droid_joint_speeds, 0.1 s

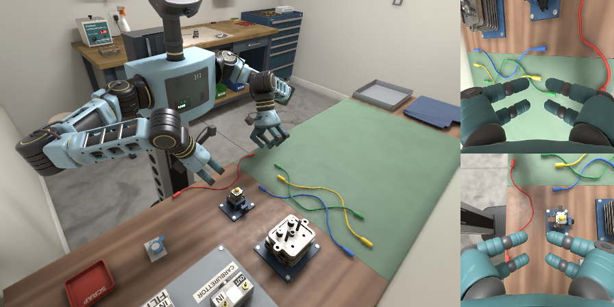R joints 80 70 -66 115 -68 82 -128, 426 -186 992, 4 50 -87, 100 -9 -1, 23, tips 19 -19 110, 19 19 109, -19 19 109, -19 -19 109. L joints 65 30 -55 119 -122 101 -114, 472 48 968, 41 -20 -89, -90 6 -43, 19, tips 19 18 109, 19 -18 109, -19 -18 109, -19 18 109. Torso joints 622. Base. Camera 804 -509 1460, -53 57 -63, 72 69 2

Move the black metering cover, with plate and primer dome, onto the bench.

[0.20, -0.63, -0.40, -0.51, -0.21, -0.28, 0.10, 0.80, 0.000, 0.000, 0.000, 0.000, 0.000, 0.000, 0.000, 0.000, 0.000, 0.000, 0.000, 0.000, 0.00, -0.06, 0.08, -0.01, 0.01, 0.09, -0.02, 0.83, 0.000, 0.000, 0.000, 0.000, 0.000, 0.000, 0.000, 0.000, 0.000, 0.000, 0.000, 0.000, -0.024, 0.000, 0.000, 0.00]
